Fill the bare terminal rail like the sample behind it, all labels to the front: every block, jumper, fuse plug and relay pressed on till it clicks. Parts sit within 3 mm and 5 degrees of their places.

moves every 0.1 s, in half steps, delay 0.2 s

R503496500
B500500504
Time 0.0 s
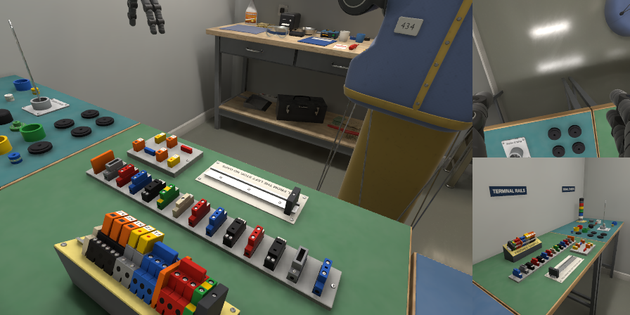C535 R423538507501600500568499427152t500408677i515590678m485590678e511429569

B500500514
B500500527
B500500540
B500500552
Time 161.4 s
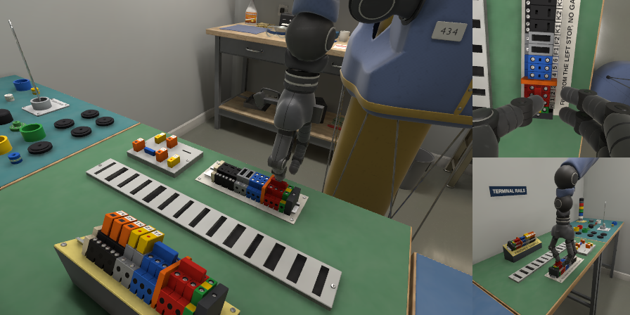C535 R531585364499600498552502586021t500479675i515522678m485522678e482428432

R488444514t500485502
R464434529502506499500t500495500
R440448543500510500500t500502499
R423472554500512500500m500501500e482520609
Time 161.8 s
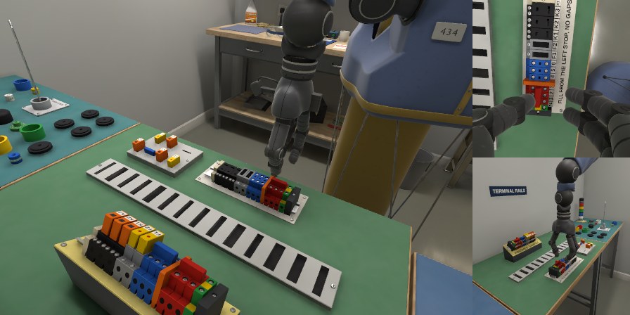C535 R528578366501600499552501585041t500465678i515529678m485528678e482426438

R413490557503512500500t500503499e494510597
R408498558504512502500t500502499e499506588
R407498559503514503500e500510590
R408496561501514502500e502510586
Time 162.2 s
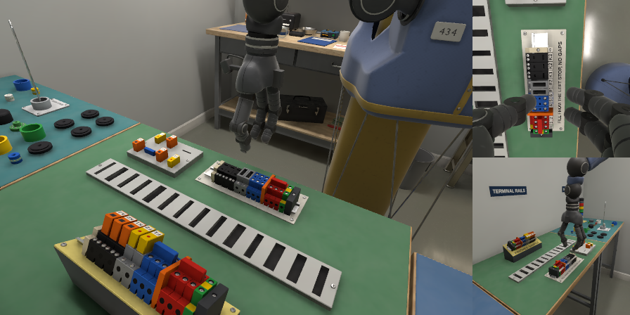C535 R511573377502600499559500581039t500468677i515530678m485529678e479428461

R408496561501514502500e509504578
R409498563501514504500e514498566
R409500563501512504500e517494556
R408504561501512502500e516494546
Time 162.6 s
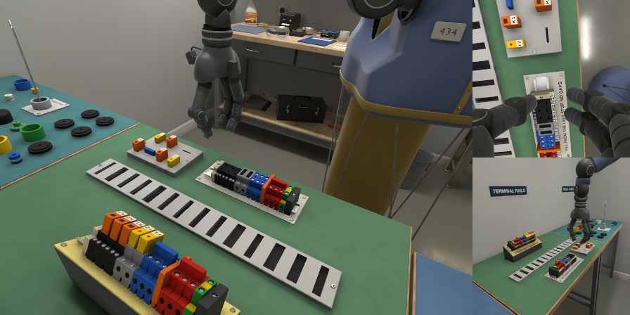C535 R491573389502600499567500574038t500469676i515530678m485529678e479429481

R408512561501514502500
R414528556501514502500
R426542549501512502500
R455552533503508503500
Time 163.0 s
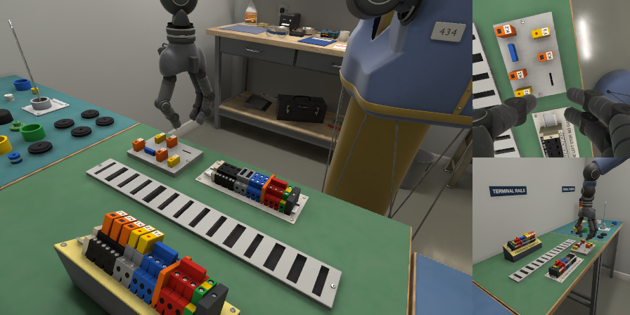C535 R471576401502600499574500567038t500469676i515530678m485529678e483428492

R481546515501504504500
R498526504
hold
hold
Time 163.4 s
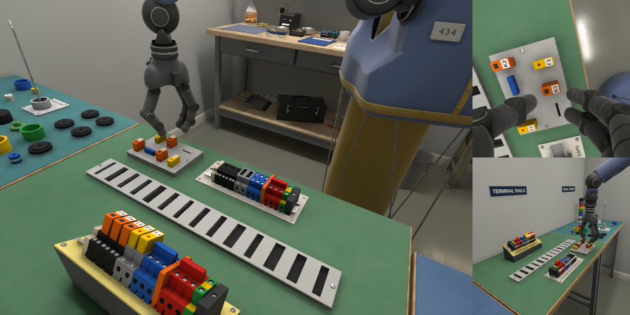C535 R462586407501600499577499564038t500469676i515530678m485529678e480433494

hold
R501516502
R500532500
R502536499500498500500
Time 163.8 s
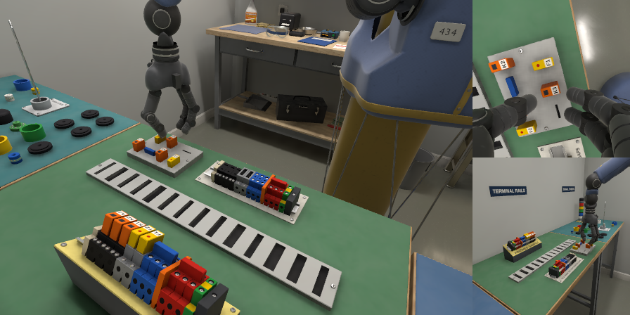C535 R462587407500600499577500564038t500469676i515530678m485529678e480433494

R503528500
R504514502
hold
R503496500
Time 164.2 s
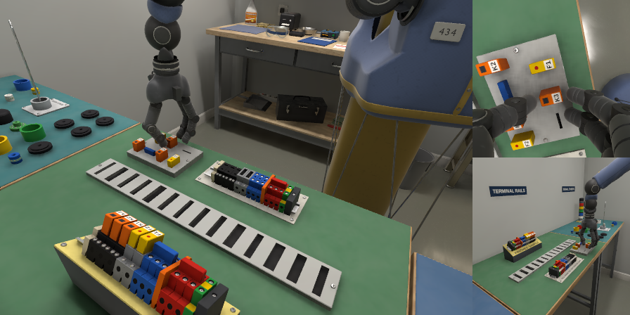C535 R462594407501600500577500564038t500469676i515530678m485529678e477438492

hold
hold
hold
Rt500507500i500491500m500479497
Rm500471489
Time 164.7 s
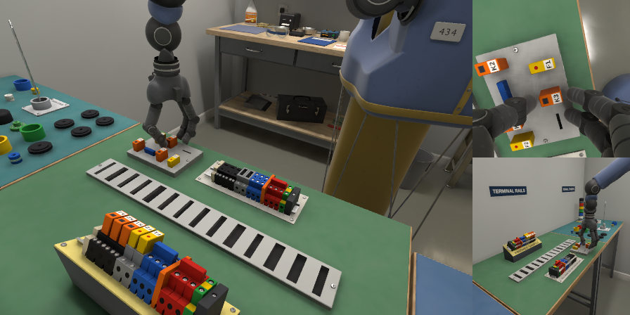C535 R462594407500600500577500564038t500469676i515530678m485529678e476439492

Rm500471488
Rm500478488
Rt500502500i500496499
Rt500503500i500494499
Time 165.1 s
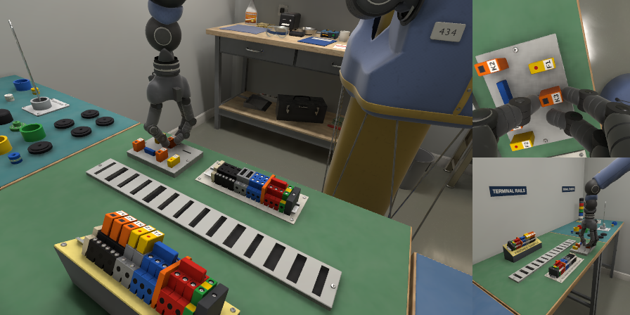C535 R462594407500600500577500564015t500475677i515523678m485501668e476439492

Rt500504500i500492499
Rt500505499i500491498
Ri500490498
Rt500506498i500490497
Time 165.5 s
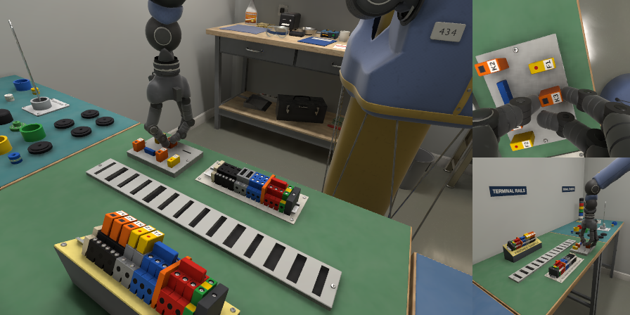C535 R462594407500600500577500564009t500475677i515522679m485493664e476439492

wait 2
R503494500
R503490500
R503484500
R501482502
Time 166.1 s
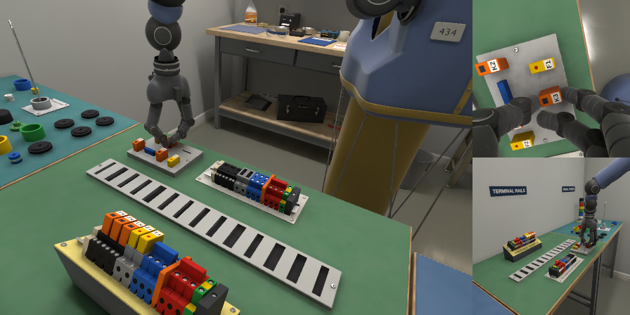C535 R462594407500600500577500564009t500475677i515521679m485493664e476439492

hold
hold
R503496500
hold
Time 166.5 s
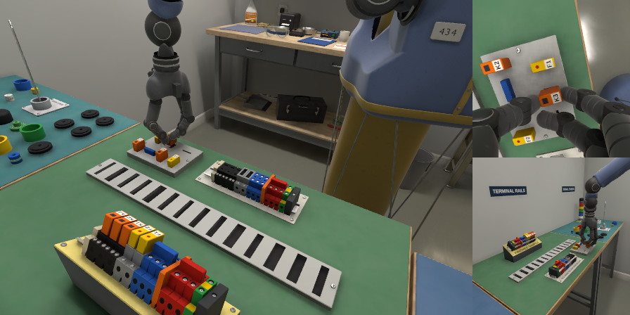C535 R462592407500600500577500564009t500475677i515521679m485493664e477437492

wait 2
R509480495503502500500t500502499i500498499m500518514
R517466486506502498500
R538462467507502497500m500514511
R560468450507502497500m500502504e483510457
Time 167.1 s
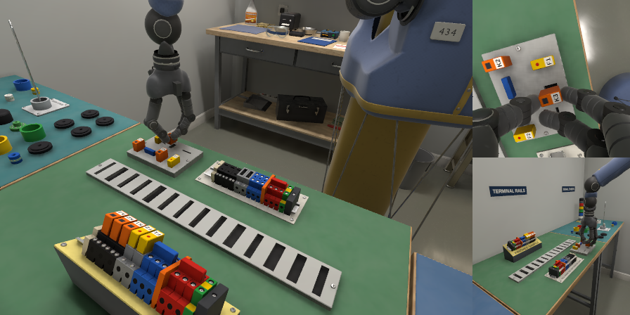C535 R463589406501600501577499564013t500475677i515522679m485500671e478437492

R572478437507502497500t500509497i500491497m500497499e477518442
R576486434507502497500t500526489i500478491m500484492e470532437
R569494439506502498500t500539478i500466484m500474484e466550448
R561496448505502496500t500541476i500462481m500475484e472544448
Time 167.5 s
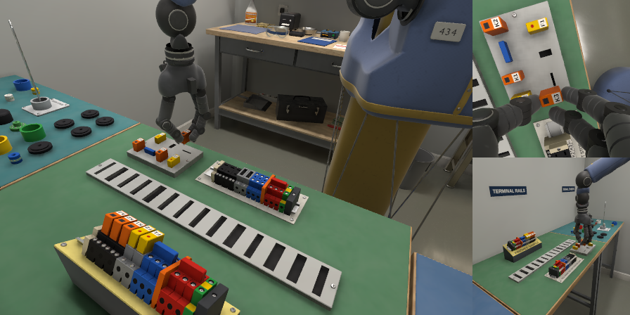C535 R476584395503600506578494562015t500477676i515522679m485507677e475437483

R558498454505502496500t500536479i500457479m500484490
R556498452505502496500t500533481i500455478m500488493
R558500451503502497500
R552502456503502497500
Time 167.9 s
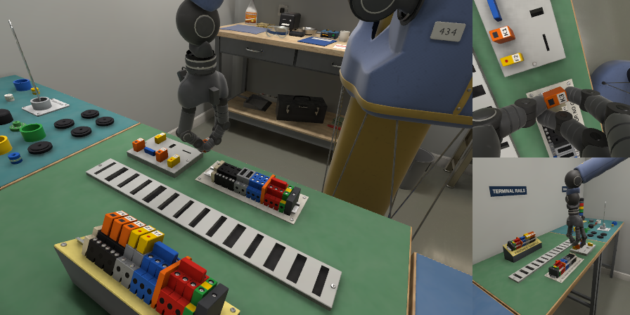C535 R489584384504599511579490561003t500484674i515526680m485492669e470444470

R541508465503502497500
R524508478503502497500
hold
R504496499
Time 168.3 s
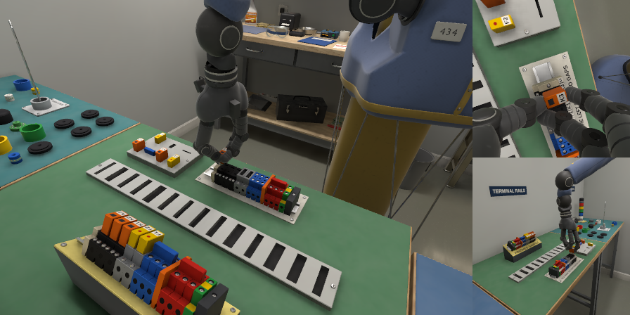C535 R498585375506599514579487559003t500484674i515526680m485492669e471442454

Rt500533482i500454477
hold
R501500502499500498500
R497502503500502497500
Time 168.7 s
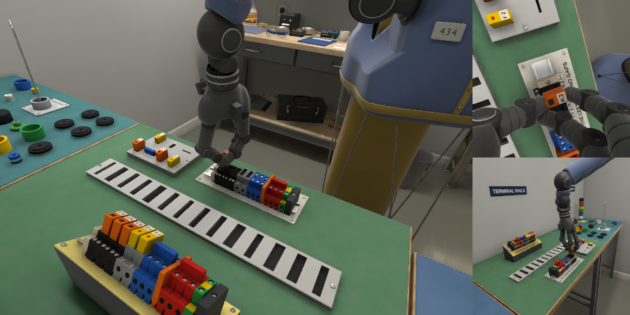C535 R499585374506599514580486559003t500484674i515526680m485492669e471441452

R497502503502502496500
R500502503
R501504502
R503504500
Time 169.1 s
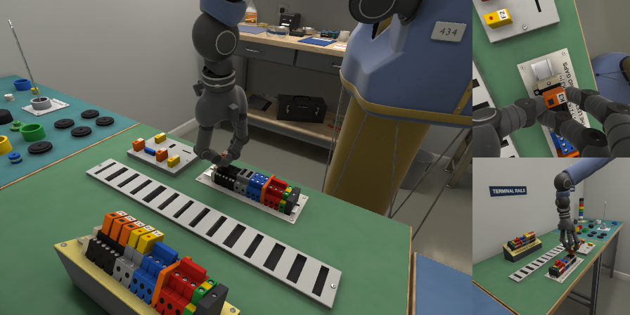C535 R498586375509598515580484558003t500484674i515526680m485492669e471442452

R503506500
R501510502
R501514502t500532482i500453476
R501518502
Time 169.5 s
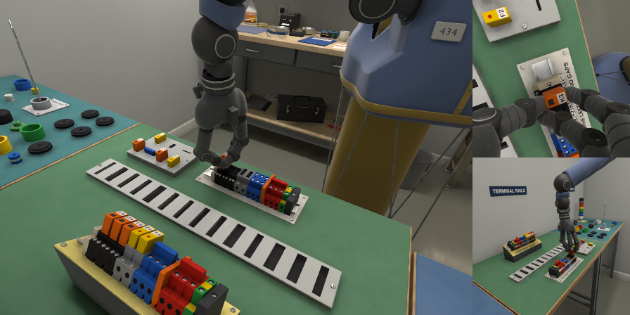C535 R498588374509598515580484558003t500484674i515526679m485492669e470443451

R501522502502500499500t500535479i500458481
R500524503
R500526503
R503520503
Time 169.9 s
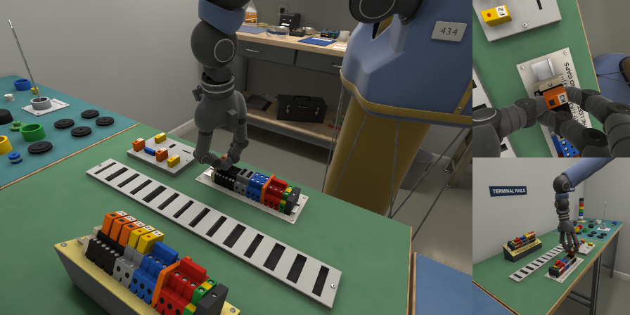C535 R498589374509598516580483558002t500485673i515527679m485492669e471443449

R503514503
R504502502
R504498502
hold
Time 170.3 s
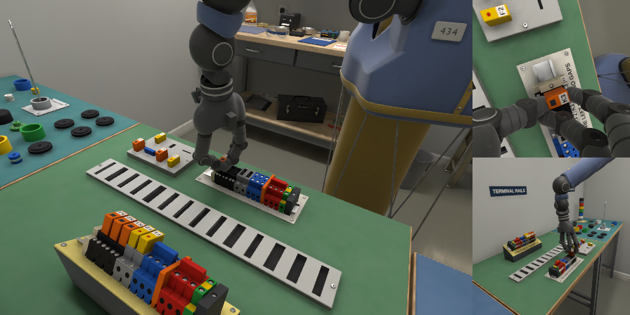C535 R498590374509598517580483558002t500486672i515528680m485492669e470444448

hold
Rt500493499i500507500m500502496
R504500502t500481499i500511500
Rt500477499i500514500
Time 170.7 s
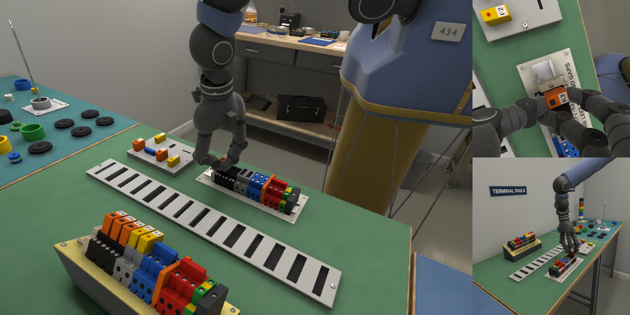C535 R498589374509598516580483558002t500485673i515528680m485492669e470444449

Rt500487501i500510500
Rt500501503i500499499
Rt500507504i500494499
Ri500493499
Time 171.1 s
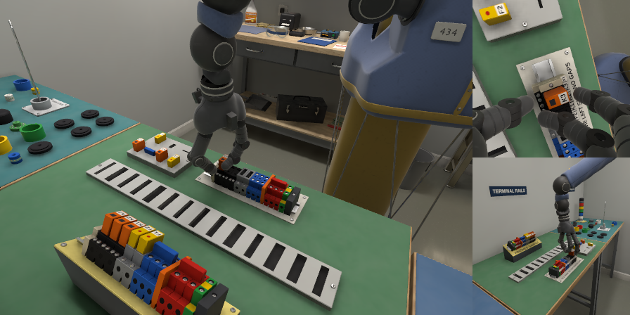C535 R498590374509598516580483558028t500466672i515540680m485494665e470444450

Rt500502502
hold
hold
hold
R503474503t500504501i500490500m500524513
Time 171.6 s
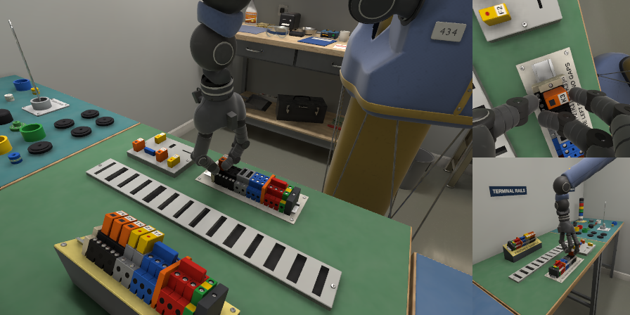C535 R498590374509598516580483558019t500472676i515533679m485494665e470444450

R500448503500498500500t500504500i500487499
R492424506496492501500t500505500i500487499
R480418513494486502500t500506500i500494500m500508503
R451440529494484502500i500495500
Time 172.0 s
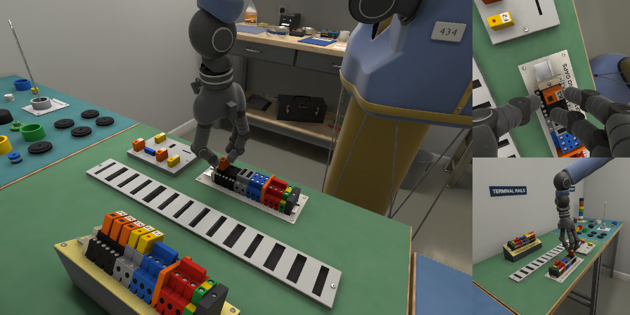C535 R497583375509598516579483559021t500475677i515524678m485513677e471442452

R426470539494484502500t500504499i500497499m500497499
R410492544493484503500t500512495i500489496m500490496
R407498547494484505500t500501500i500499500m500501500
R405500548494482505500e508502558
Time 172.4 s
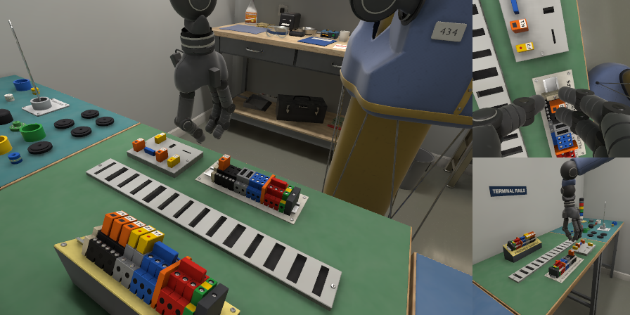C535 R485573380507599510571488569014t500481676i515518678m485516678e472439468

R409502547494482505500m500506502e512496550
R409510547494484505500e509498544
R411520546494484505500
R422538540491482505500
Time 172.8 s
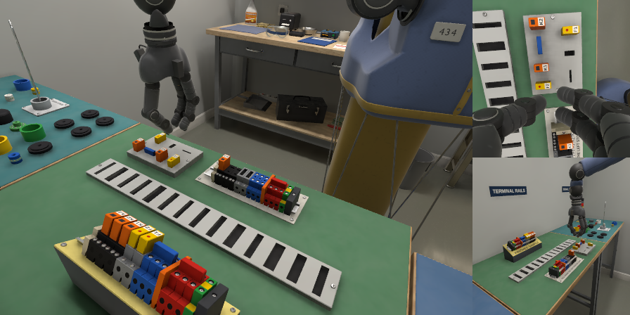C535 R465574389504600505562493578013t500482676i515517678m485517678e474440482

R437554533491484505500
R463556522495490504500
R486548508498494504500
R500528503
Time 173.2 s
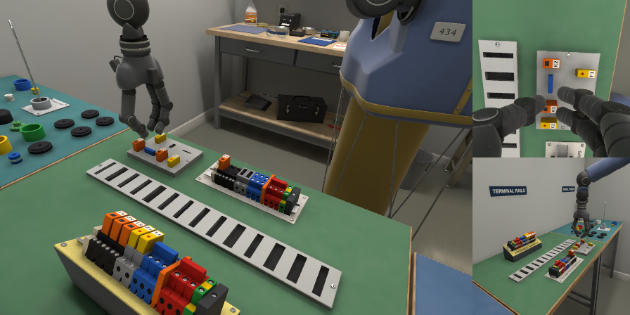C535 R449583397502600500553499585013t500481677i515517678m485517678e474442489

hold
hold
hold
R501514502
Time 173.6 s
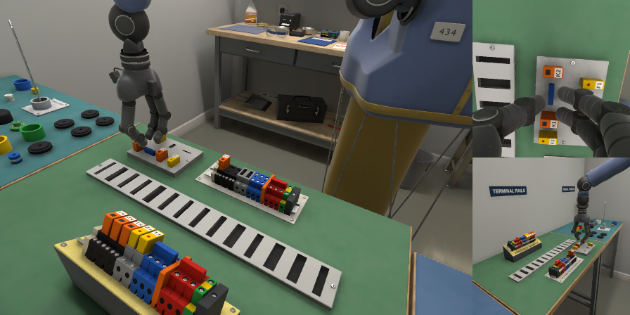C535 R448589397501600500551500586013t500481677i515517678m485517678e473445489

R500532500
R503538500
R503530500
R504514502
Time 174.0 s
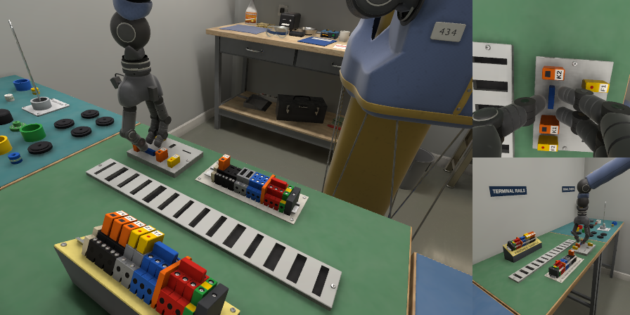C535 R448593397501600500551500586013t500481677i515517678m485517678e471448488

hold
hold
hold
Rt500504500i500496500m500496500
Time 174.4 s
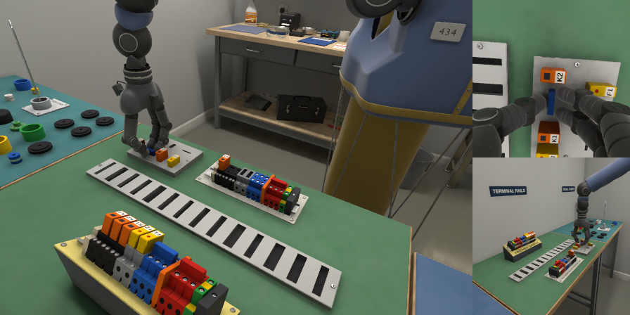C535 R448596397501600500551500586013t500481676i515517678m485517678e470450488

R501496502t500505500i500495500
Rm500495500
Rt500505500i500495500m500495500
Rt500502499i500498499m500499499
Rt500507497i500495498m500496498
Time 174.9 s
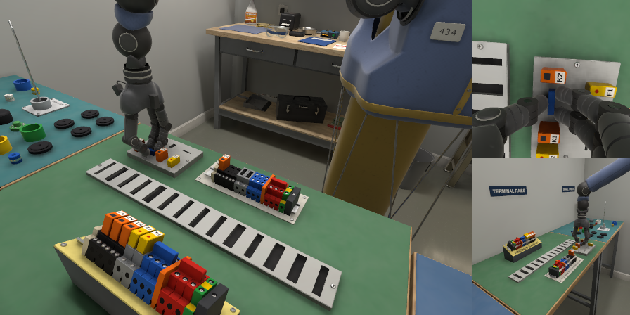C535 R448596397501600500551500586007t500485677i515514678m485514678e470450488

Rt500511494i500492496m500493496
Rt500511495m500491497
R503494500i500491497m500491497
R503476500
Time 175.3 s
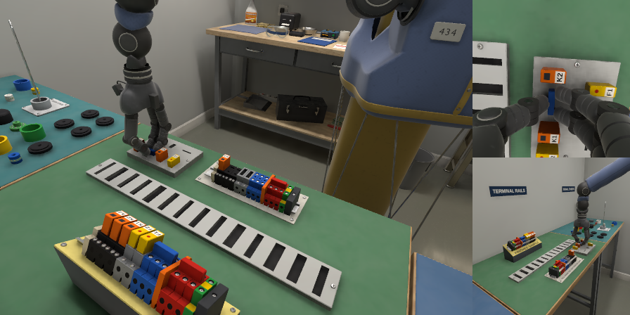C535 R448596397501600500551500586005t500486676i515513678m485514678e470450488

R504454499t500511496i500491497
R521430491
R542420482
R566430470
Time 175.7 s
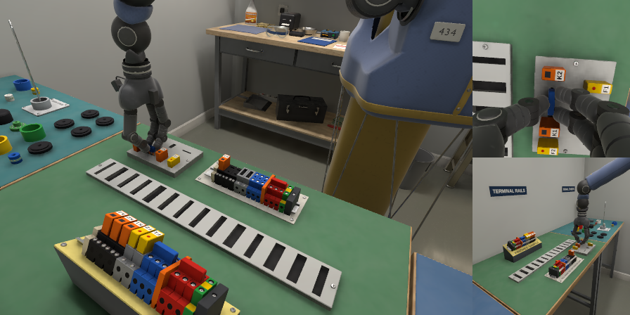C535 R448592397501600499551500586004t500486676i515513678m485513678e471448488

R585452462502500499500
R596474456
R599486454e486512463
R599492454
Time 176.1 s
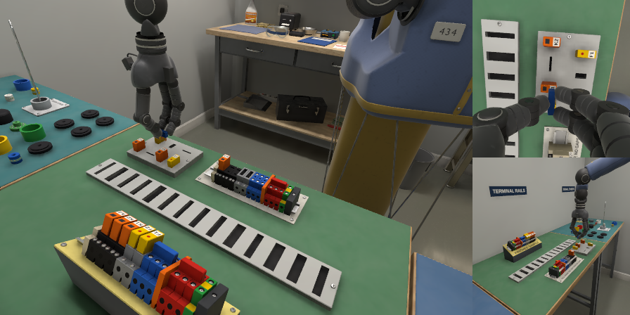C535 R461578391500600500551500586004t500487676i515513678m485513678e474441488

R602496454500500497500
R600498456
R599498454500500497500
R596498456
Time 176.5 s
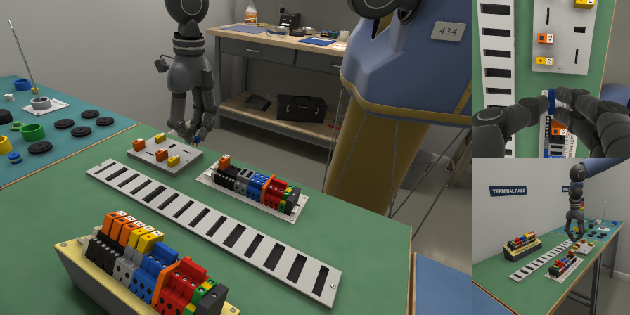C535 R482577382500600501552499586004t500487676i515513678m485513678e471443479

R597500455500500497500
R594506458500500497500
R591514457
R572522468
